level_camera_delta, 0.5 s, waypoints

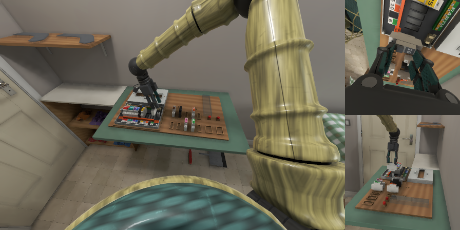R -104 462 547, 28 96 -5, 14 1 99, 44. Base. Head -12 46. Camera 627, 0 72 69, 100 0 0

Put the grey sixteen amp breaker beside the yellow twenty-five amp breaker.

R442536522501500501490 B500500500
